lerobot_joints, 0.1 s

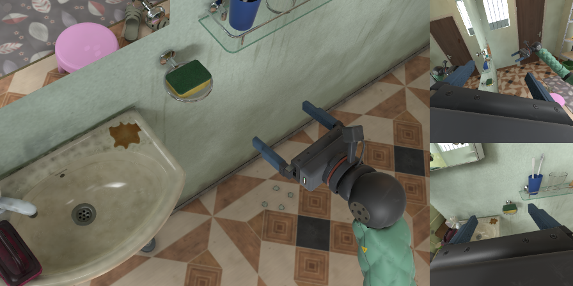R joints 36 54 2 120 -90 63 -10, 717 -363 1285, 67 71 -23, 73 -68 5, 110. L joints 92 50 -35 144 -109 64 30, 468 72 1486, 64 -77 -7, -72 -55 -42, 110. Torso joints 649. Camera 198 -239 2083, 50 -1 -87, 14 -99 9
{"right_j1.pos": 35.8, "right_j2.pos": 53.8, "right_j3.pos": 1.6, "right_j4.pos": 120.4, "right_j5.pos": -89.9, "right_j6.pos": 63.3, "right_j7.pos": -10.1, "right_grip.pos": 100, "left_j1.pos": 91.7, "left_j2.pos": 50.4, "left_j3.pos": -35.2, "left_j4.pos": 143.6, "left_j5.pos": -108.6, "left_j6.pos": 63.7, "left_j7.pos": 30.1, "left_grip.pos": 100, "t1.pos": 648.7}

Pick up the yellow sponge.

{"right_j1.pos": 39.8, "right_j2.pos": 52.5, "right_j3.pos": -6.3, "right_j4.pos": 118.3, "right_j5.pos": -94.3, "right_j6.pos": 65.1, "right_j7.pos": -8.2, "right_grip.pos": 100, "left_j1.pos": 91.8, "left_j2.pos": 50.4, "left_j3.pos": -35.2, "left_j4.pos": 143.6, "left_j5.pos": -108.6, "left_j6.pos": 63.8, "left_j7.pos": 30.1, "left_grip.pos": 100, "t1.pos": 648.7}
